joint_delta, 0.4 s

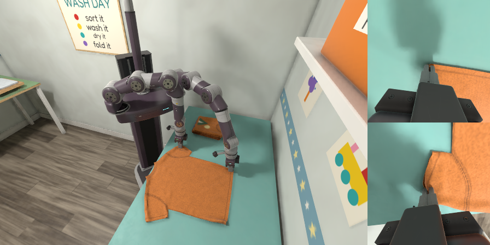R joints -58 66 8 103 5 3 11, 251 119 794, 0 1 -100, 68 -73 -1, 4. L joints 9 76 8 64 -13 25 44, 572 291 799, 12 11 -99, 67 -74 -1, 3. Torso joints 784. Base. Camera 977 -263 1662, -68 38 -63, 49 87 0

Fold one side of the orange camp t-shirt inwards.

R506464500528493508501501 L498485503511494500510502 B500500500
